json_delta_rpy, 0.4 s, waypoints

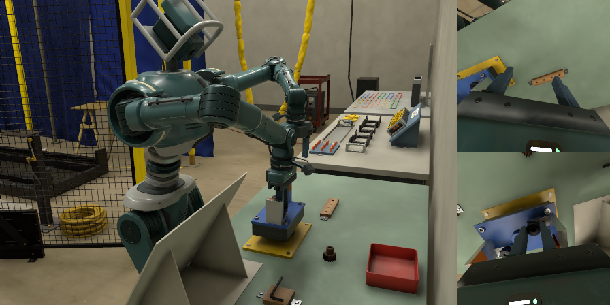R 405 -44 943, 0 0 -100, -6 -100 0, 26. L 357 248 1012, 0 0 -100, 57 82 0, 80. Base. Camera 755 -1128 1434, -41 87 -27, 91 42 -3

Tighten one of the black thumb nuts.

{"right": {"position": {"x": 1.2, "y": -1.1, "z": -5.1}, "rotation": {"roll": 0.2, "pitch": -0.4, "yaw": -56.3}, "grip": 0.00}, "left": {"position": {"x": 0.9, "y": -0.1, "z": 0.0}, "rotation": {"roll": 0.0, "pitch": 0.1, "yaw": 0.0}}, "base": {"forward": 0.0, "left": -0.1, "turn_left": 0.0}}
